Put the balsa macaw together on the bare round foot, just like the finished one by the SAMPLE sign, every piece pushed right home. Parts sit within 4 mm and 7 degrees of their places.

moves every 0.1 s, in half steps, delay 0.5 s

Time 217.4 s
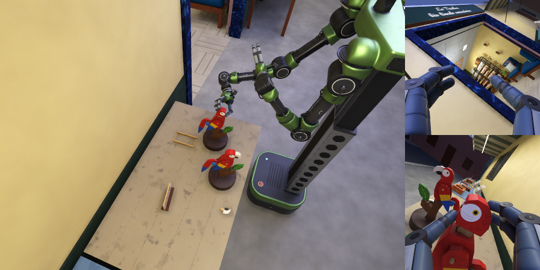C555 R541765480468499405426437526047t500468645i512531646m488532646e630733540 L582693522484462591537583542057t500538645i512463647m488463647e646756442

hold
R503502499
R504506500
R504512500
R504514500
R503514502
R502510501
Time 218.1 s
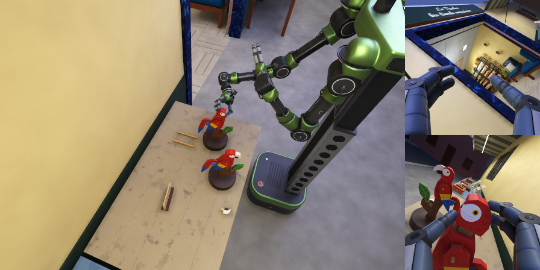C555 R541766480468499405426437526047t500468645i512531646m488532646e630733540 L582693522484462591537583542057t500538645i512463647m488463647e646756442

R502508501
R503504499
R504502500
hold
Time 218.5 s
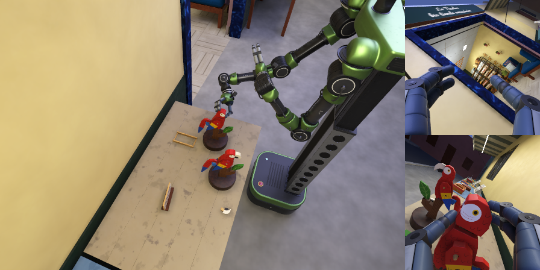C555 R541768480468499405426437526047t500468645i512531646m488532646e630733540 L582693522484462591537583542057t500538645i512463647m488463647e646756442

hold
hold
Rt500505499i500495499m500495499
Rt500499500i500499500m500499500
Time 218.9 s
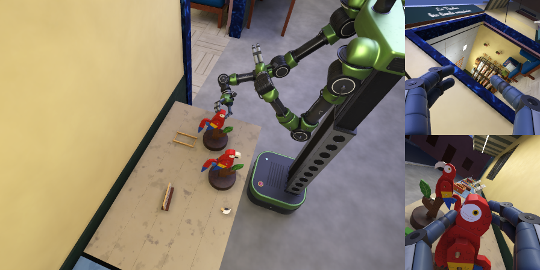C555 R541770480468499405426437526047t500468645i512531646m488532646e628732540 L582693522484462591537583542057t500538645i512463647m488463647e646756442

Rt500498500i500501500m500501500
Rt500497500i500503500m500503500
Rt500497500i500504500m500504500
Rt500494500i500507500m500506500
Rm500504500
Rt500496500
Ri500501500
hold
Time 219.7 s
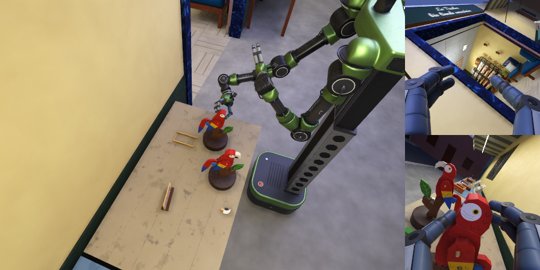C555 R541770480468499405426437526052t500465645i512534647m488535646e629732540 L582693522484462591537583542057t500538645i512463647m488463647e646756442

R503498502
R507498509
R510498522
R517500542
R521498552
R522500553
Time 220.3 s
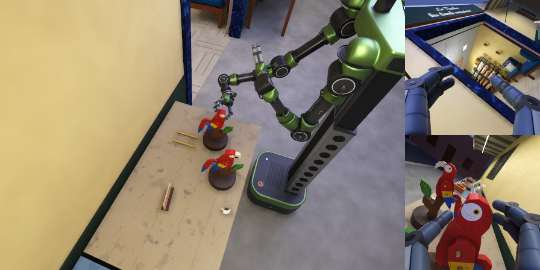C555 R541770480468499405426437526063t500460645i512540647m488539646e629732540 L582693522484462591537583542057t500538645i512463647m488463647e646756442

R516498540
hold
R505498507
hold
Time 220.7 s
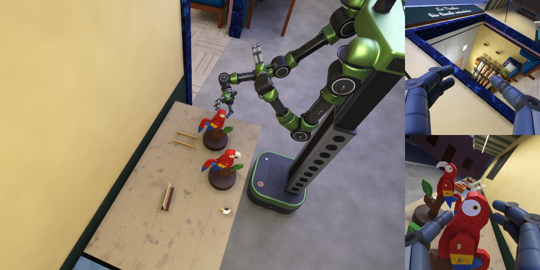C555 R543770485468499405426437526063t500460645i512540647m488539646e630733541 L582693522484462591537583542057t500538645i512463647m488463647e646756442

hold
R502492513500502504500 L499506490499496497500t500501500m500499500
R500484528501506510500 L493516477499492495500
R497468556502512517500 L483534453499484490500
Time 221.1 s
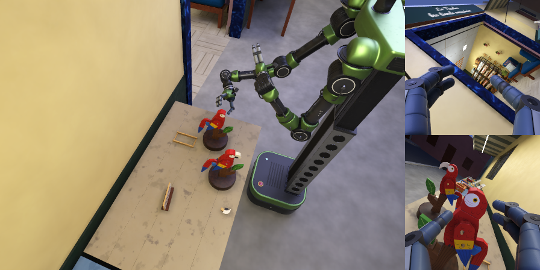C555 R545770491468499405426437526063t500460645i512540647m488539646e633736544 L583693522484462591537583542057t500538645i512463647m488463647e646756442

R496456581503516523500 L477548433497478485500
R496446602503520527500 L470560417498472480500
R494440613503522527500 L465564410496468479500
R494438617504524525500 L462568406497466477500
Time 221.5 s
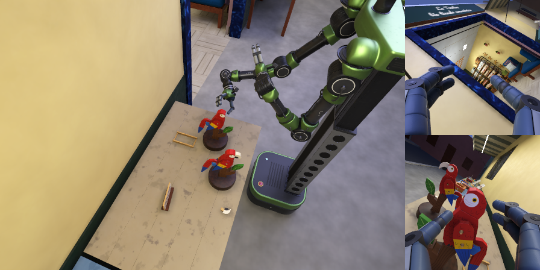C555 R545770492467498406427437526063t500460645i512540647m488539646e633736545 L582693521483462591537583542058t500538645i512463647m488463647e646756442

R493440619505524524500 L462568406497466477500
R495444615504522521500 L463566409497468477500
R496446609503520518500 L466560415498470480500
R498456587503516515500 L473548431497476485500
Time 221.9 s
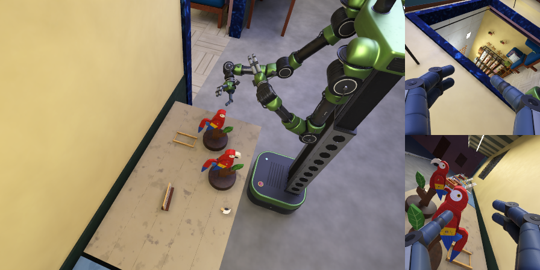C555 R543762506459495409439427531063t500459645i512540647m488539646e640740549 L577702510468465588539580546058t500538645i512463647m488463647e655757438

R500470563503512511500 L482536452499482490500
R501484533501508505500 L492520474500490493500
L498508487
hold
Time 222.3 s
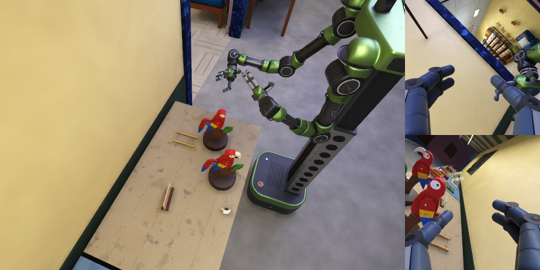C555 R542752526448491415454419537063t500459645i512540647m488539646e646743555 L570714494447473581540576552058t500538645i512463647m488463647e668756438

hold
hold
R503498499
B496507500
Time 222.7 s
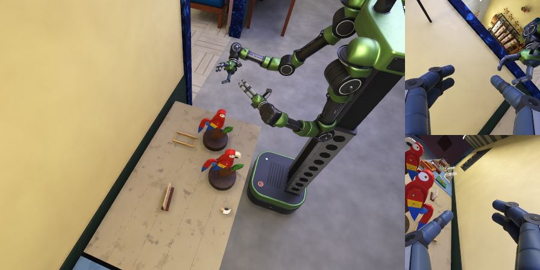C555 R541747537442490419462416538063t500459645i512540647m488539646e647744559 L566720486438477575540573555058t500538645i512463647m488463647e672755440

B489519500
B481533499
B476543499
B472550499
B471551499
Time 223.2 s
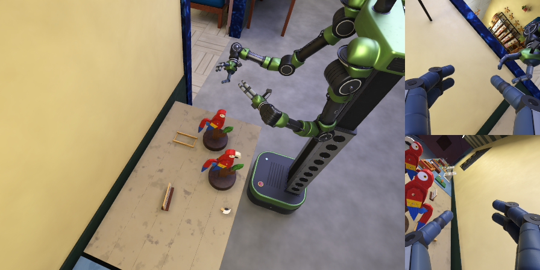C555 R541747537442489419462416538063t500459645i512540647m488539646e648744559 L566720485438477575540573555058t500538645i512463647m488463647e672755440

B473548499
B478540499
B484529499
B492515500
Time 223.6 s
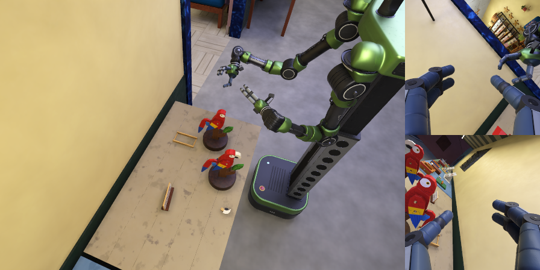C555 R543748525442489419462416539063t500459645i512540647m488539646e650744545 L568720474438477575540573555058t500538645i512463647m488463647e675755427

hold
hold
hold
hold
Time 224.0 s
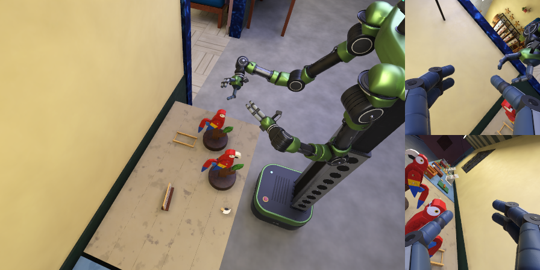C555 R547747501442490419462416538063t500459645i512540647m488539646e654744523 L572720450438477575540573556058t500538645i512463647m488463647e678755404

hold
hold
hold
hold
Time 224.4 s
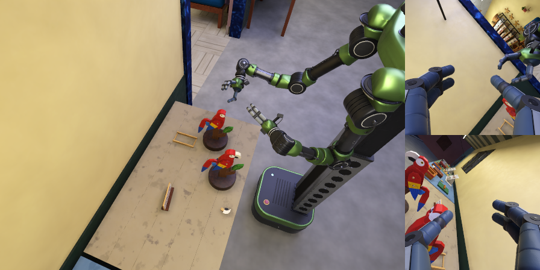C555 R547747497442489420462416539063t500459645i512540647m488539646e654744519 L573720446438477575540573555058t500538645i512463647m488463647e678755399

hold
hold
hold
hold
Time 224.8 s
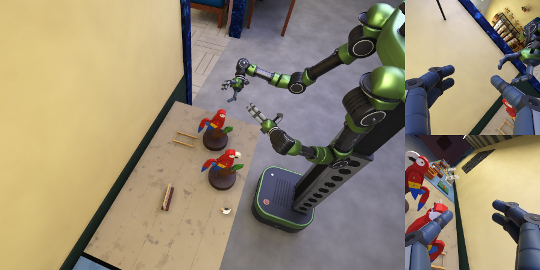C555 R548747497442490419462416539063t500459645i512540647m488539646e654744518 L573720445438477575540573555058t500538645i512463647m488463647e679755400

L494500487498496499500
L480500474498492496500
L459502455494484494500
L442506436493476491500
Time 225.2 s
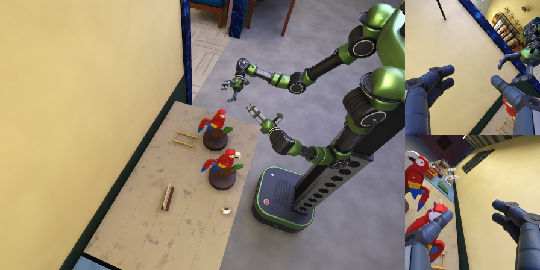C555 R547747497442489420462416539063t500459645i512540647m488539646e654744518 L572720445438477575540573555058t500538645i512463647m488463647e678755400

L429510419493470489500
L426514408493466484500
L428518402494466483500
L432524398493466480500
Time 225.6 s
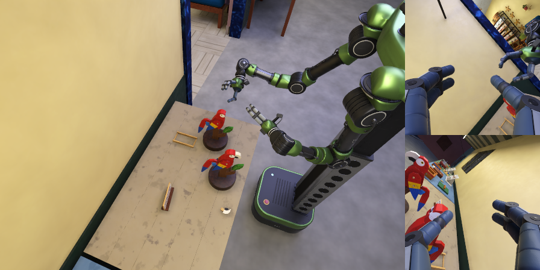C555 R548747497442489419462416539063t500459645i512540647m488539646e654744518 L571720444437478574540573555058t500538645i512463647m488463647e678755400

L437532398494466478500
L441540398496468475500
L447550401497468473500
L453556403500468472500
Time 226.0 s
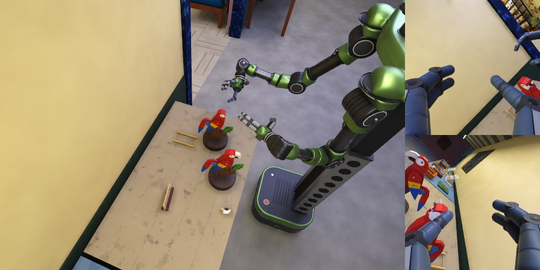C555 R547747497442489420462416539063t500459645i512540647m488539646e654744518 L560722431425485564536573558058t500538645i512463647m488463647e671756400

L461566405502470469500
L468574409503472467500
L474582413504474465500
L480588419504474465500
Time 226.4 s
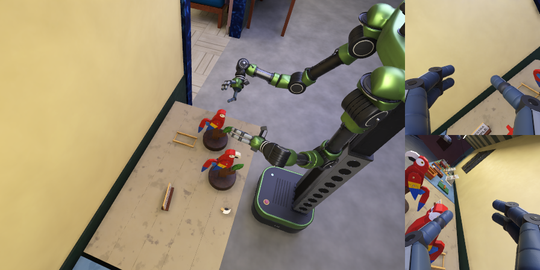C555 R548747497442490420462416539063t500459645i512540647m488539646e654744518 L548727413413498549533571563058t500538645i512463647m488463647e663757399

L487594423505474464500
L493596429507476465500
L499600434508478463500
L503604439508480463500
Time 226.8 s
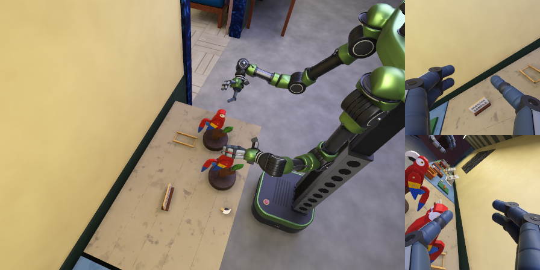C555 R547747497442490420462416539063t500459645i512540647m488539646e654744518 L540739396407514533534564569058t500538645i512463647m488463647e657757397

L508606442509480461500
L511606446509480461500
L516606449511480462500
L520606454511482462500
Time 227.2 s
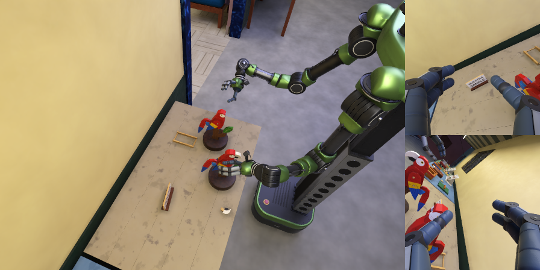C555 R547747497442490420462416539063t500459645i512540647m488539646e654744518 L536755382408532520536554576058t500538645i512463647m488463647e654757395

L524606459511484462500
L527606462512484460500
L529604466512484460500
L533602468512486460500
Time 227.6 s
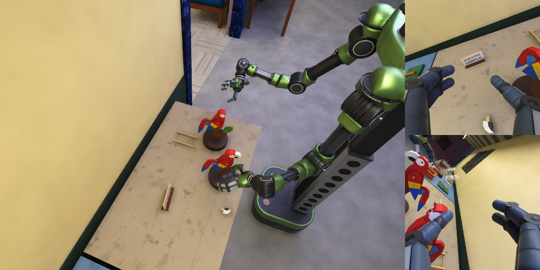C555 R547747497442490420462416539063t500459645i512540647m488539646e654744518 L537772373414549513537543582058t500538645i512463647m488463647e651756393

L536600470510486459500
L539596474512488460500
L538588478511488462500
L538578483511490465500
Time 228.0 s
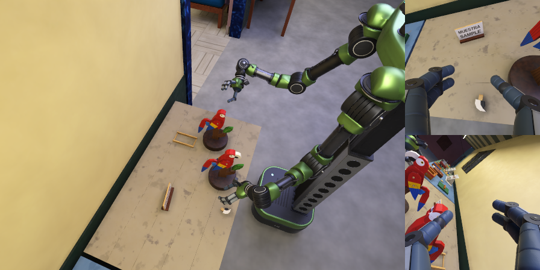C555 R547747497442490420462416539063t500459645i512540647m488539646e654744518 L540791365426567509536529588058t500538645i512463647m488463647e648756390

L530560488507492472500
L525540494506494478500
L515520497
hold
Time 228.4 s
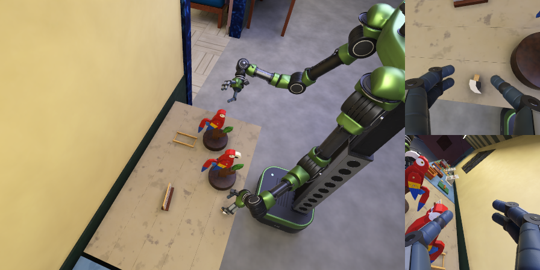C555 R547747497442490420462416539063t500459645i512540647m488539646e654744518 L547812359445583508533512594058t500538645i512463647m488463647e643754386

hold
hold
hold
hold
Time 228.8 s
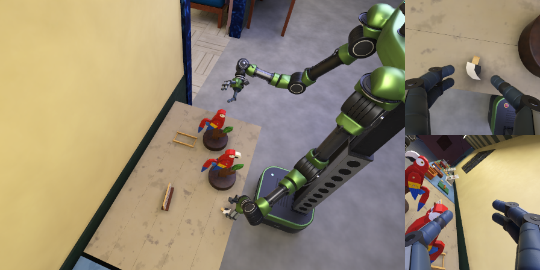C555 R547747497442490420462416539063t500459645i512540647m488539646e654744518 L552823356459591511530502595058t500538645i512463647m488463647e638753382

hold
L499496502
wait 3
L499506502t500496500i500504500m500504500
L496516502t500495500i500505500m500505500
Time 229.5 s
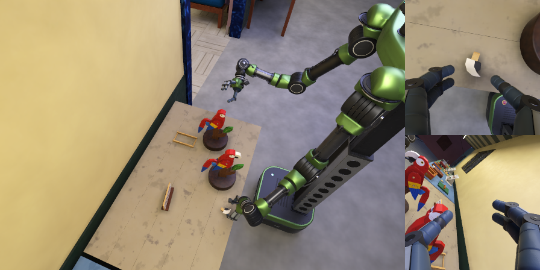C555 R547747497442490419462416539063t500459645i512540647m488539646e654744518 L553825356463592511529500596058t500538645i512463647m488463647e638752382

L491532507500502500500t500495500i500505500m500505500
L488544509i500502500m500502500
L486546508t500494499i500505499m500505499
L487540506t500498500i500502500m500502500
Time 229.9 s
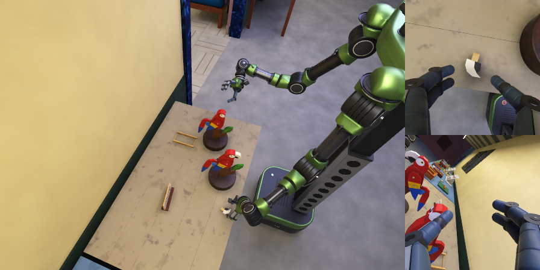C555 R547747497442490419462416539063t500459645i512540647m488539646e654744518 L553825356462592511529500596058t500538645i512463647m488463647e637752382

L490532506t500500501i500501500
L493524505t500502500i500499500
L495516504t500501500
L498508503
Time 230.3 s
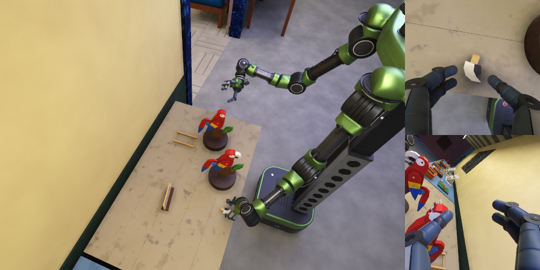C555 R547747497442490420462416539063t500459645i512540647m488539646e654744518 L551830357463592512530500596049t500533645i512468647m488467647e635751380

hold
hold
L502500501
Lm500499500
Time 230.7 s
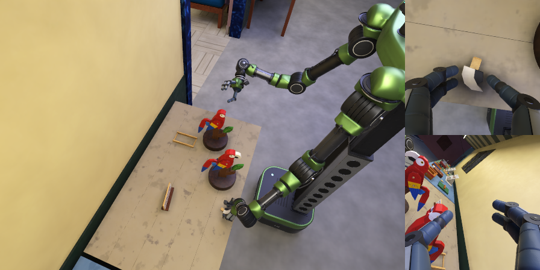C555 R547747497442490419462416539063t500459645i512540647m488539646e654744518 L549837358463592512530500596045t500532645i512470646m488469647e630750378

hold
Lt500496500i500504500m500504500
Lt500495500i500505500
Lt500495500m500505500
Lt500495500i500505500m500505500
Lt500495500i500504500m500505500
Lt500495500i500505500m500505500
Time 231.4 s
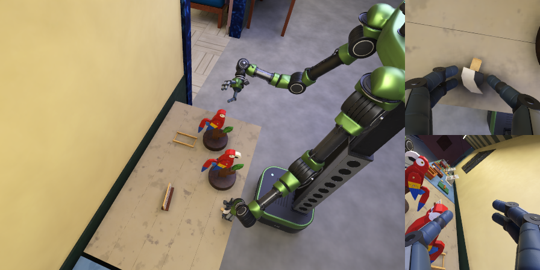C555 R547747497442490419462416539063t500459645i512540647m488539646e654744518 L548837358463592511530500596045t500532645i512469646m488469646e629749378

Lt500501500i500499500m500505500
Lt500501500m500505500
Lm500505500
Lm500505500
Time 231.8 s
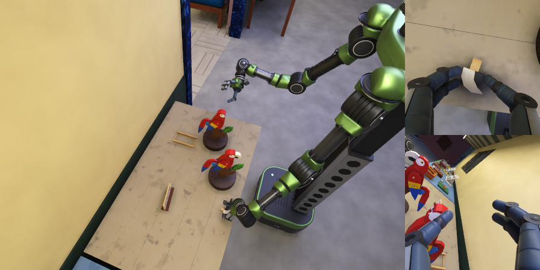C555 R547747497442490419462416539063t500459645i512540647m488539646e654744518 L548837358463592511530500595034t500525645i512475646m488473646e629749378

Lm500502500
Lt500495498i500503499m500502499
Lt500491497i500506498m500505498
Lt500489496i500508498m500508497
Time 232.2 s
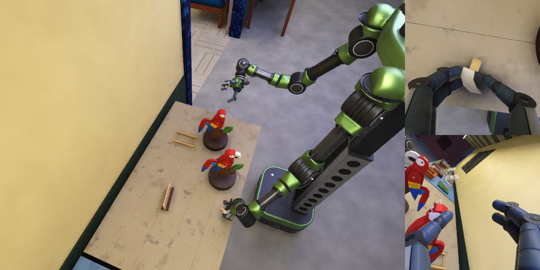C555 R547747497442490419462416539063t500459645i512540647m488539646e654744518 L548837358463592511530500595032t500525646i512475647m488478646e629749378

Lt500490497i500508498
Lt500491498m500509498
hold
hold
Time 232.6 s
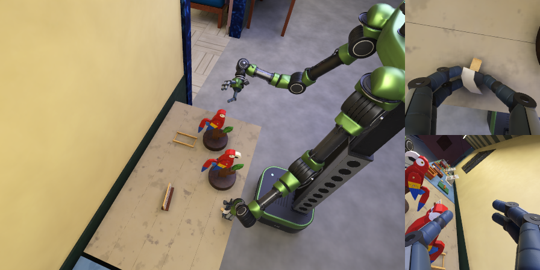C555 R547747497442490419462416539063t500459645i512540647m488539646e654744518 L548837358463592511530500595030t500524645i512475646m488478646e629749378

R506498513500502500500 L502492501
R509498528500506500500 L502484501
R513498556500510500500 L503466499t500493498i500506499m500507498
R518498580500516500500 L504446500t500495499i500505499m500506498
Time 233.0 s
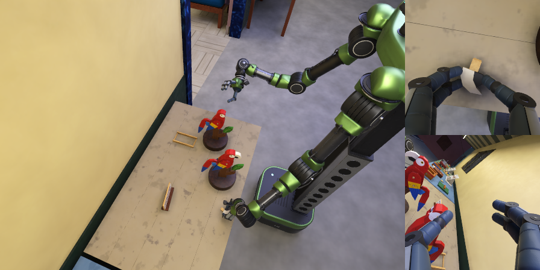C555 R547747497442490419462416539063t500459645i512540647m488539646e654744518 L548837358463592512530500595028t500523644i512476646m488479646e629749378

R524498602500520500500 L509428501497502501500
R528500611500522500500 L511416502495502501500
R527500616499522502500 L507414504488502505500t500493498i500506499
R526500617499522502500 L505416507480500507500t500492498m500507498
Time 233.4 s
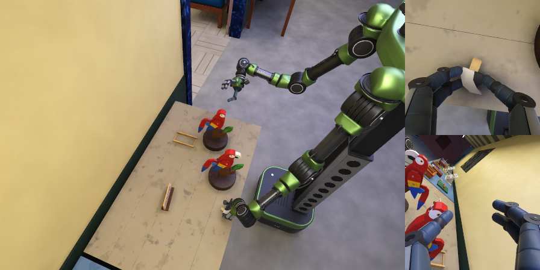C555 R548747499440490421462416539063t500459645i512540647m488539646e655744519 L548836358463592512530500596028t500523645i512476646m488479646e630749378

R526498617500522500500 L502418513473500510500t500490497i500507498m500508498
R526498617500524500500 L501414514468500511500
R526498617500524500500 L498406520465498512500i500508498m500509497
R525500615500524500500 L497398521464498514500t500492498i500507498m500508498
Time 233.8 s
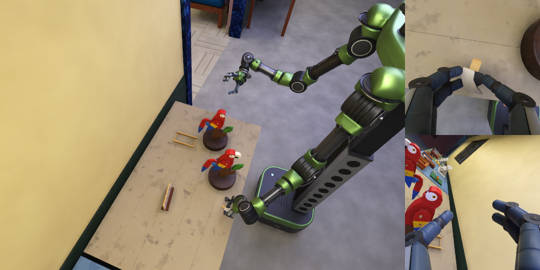C555 R551747517431490428467416543063t500459645i512540647m488539646e659745523 L549824358462592510530502595029t500523645i512476646m488479646e634751381

R524498609500522500500 L494388526465496516500t500491497i500508498m500509497
R523498599500520500500 L492382530467496517500
R519498578500516500500 L489380535468494518500t500492498i500507498m500508498
R514498555500512500500 L487378539472494521500t500493498m500507498
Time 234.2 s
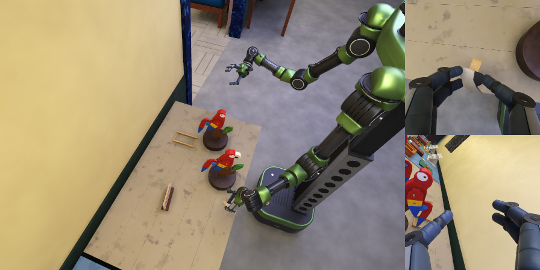C555 R555747537422490438473416547063t500459645i512540647m488539646e662745528 L549810359457590495530519594028t500523645i512476646m488479646e642754387

R509498528 L488380544473494522500t500492498m500508498
L487380550477496524500t500490497i500508498m500509497
L486384555479496525500
L486386559481496524500t500492498i500507498m500508498
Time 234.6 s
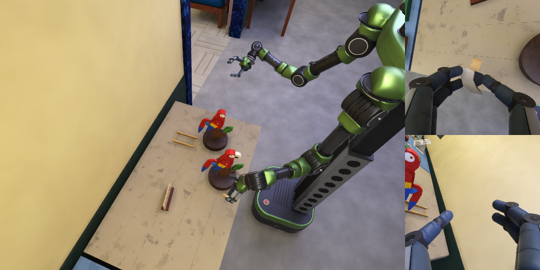C555 R558747556415489448480416550063t500459645i512540647m488539646e665744534 L547790363450583476525541588028t500523645i512476646m488479646e648756393

L488390567486496524500t500494499i500506499m500506499
L489394575488496525500
L491400583490498524500m500506498
L494406589493498524500
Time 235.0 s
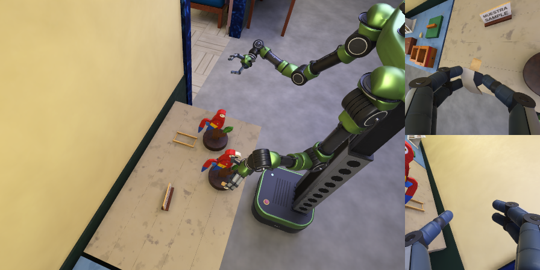C555 R560747561413489451481416551063t500459645i512540647m488539646e665744536 L545769371441571462516557581028t500523645i512476646m488479646e651756396

L499416597497498521500
L503428597498498520500
L503452569
L503476534
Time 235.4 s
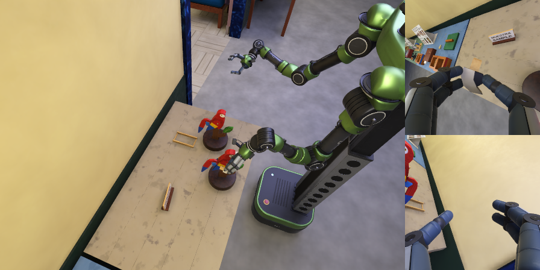C555 R560747561413490451482416551063t500459645i512540647m488539646e665744536 L542753381434560455507565576029t500523645i512476646m488479647e649756397

R501498498 L502492508
hold
hold
hold
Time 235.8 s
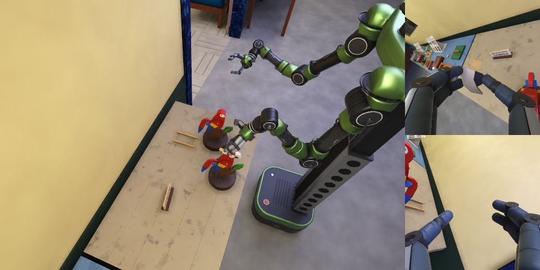C555 R560747561413490452482416551063t500459645i512540647m488539646e665744536 L541736399427548451496568573029t500524645i512477646m488480646e646756401

hold
hold
L502502497
hold
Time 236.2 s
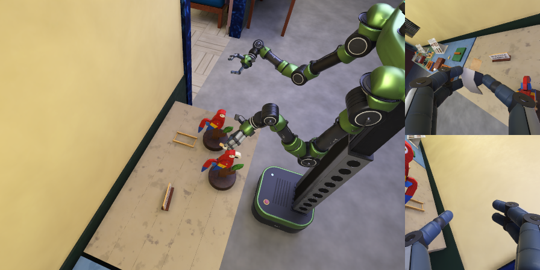C555 R559747561413489451482416551063t500459645i512540647m488539646e665744536 L541734402426547451495568573029t500524645i512477646m488480646e644755402

hold
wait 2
L508486537500500504500
L513476577500498507500
L520478609499498509500
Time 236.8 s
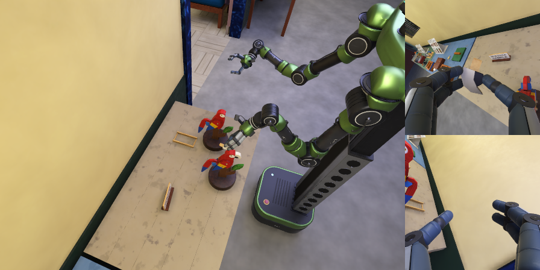C555 R559747561413489451481416551063t500459645i512540647m488539646e665744536 L541735402426547451495568573029t500524645i512477646m488480646e645755402

L524490616499498506500
L531508618496496502500
L537524615494494499500
L542542610489492496500
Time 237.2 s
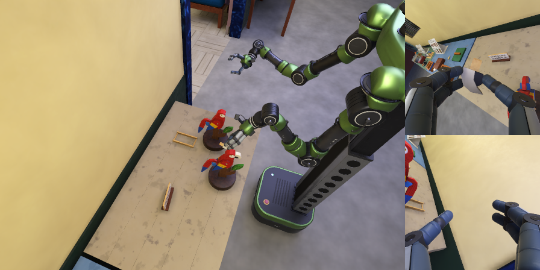C555 R559747561413490451481416551063t500459645i512540647m488539646e665744536 L541734405426546451494568573029t500524645i512477646m488480646e645755402

L545556605484492495500
L547570597479492497500
L548578593474490496500
L545582585470488499500
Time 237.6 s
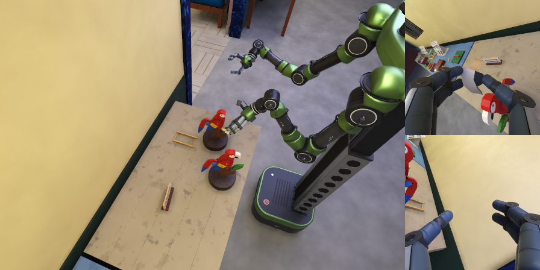C555 R559747562413490452482416551063t500459645i512540647m488539646e665744536 L545732422425543450491568572029t500524645i512477646m488480646e644755407

L541580580468488500500
L538574573468490502500
L533568566467492504500
L529560561468494507500
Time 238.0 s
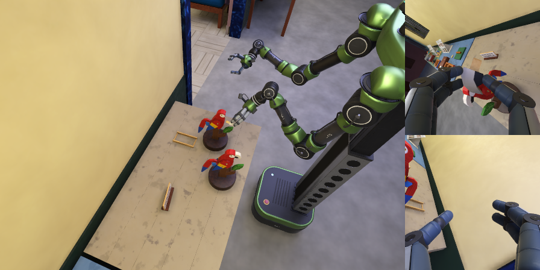C555 R559747561413490452482416551063t500459645i512540647m488539646e665744536 L553743443429539441489576564029t500524645i512477646m488480646e645754413

R502498497 L525554556468494507500
L521548554470496508500
L518542552470496508500
L516534551472498509500
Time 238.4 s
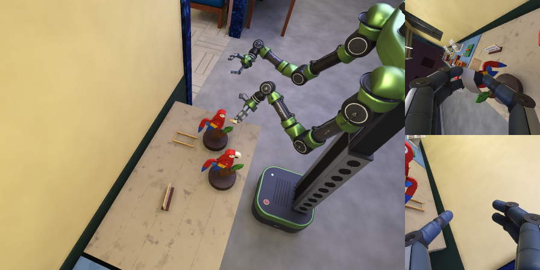C555 R559747562413490452481416551063t500459645i512540647m488539646e665744536 L560756457434526430484587547029t500524645i512477646m488480646e646753419

L511528548472500509500
L501520538477502507500
L488514525484502504500
L473506510492502502500
